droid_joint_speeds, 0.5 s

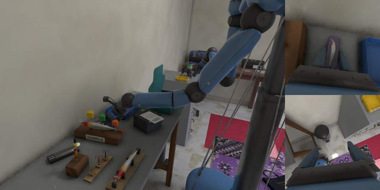R joints 69 -5 127 19 -100 137, 296 -539 993, 41 -21 -89, -35 -94 6, 94. L joints 9 25 59 15 -44 157, 738 271 862, 65 -8 -76, -13 -99 0, 40. Torso joints 757. Base. Camera 290 1066 1402, 27 -89 -38, -95 -30 4

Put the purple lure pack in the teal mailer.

[0.00, 0.00, 0.00, 0.00, 0.00, 0.00, 0.00, 0.00, -0.06, 0.37, -0.06, -0.31, 0.08, 0.60, 0.000, 0.000, 0.000, 0.000]
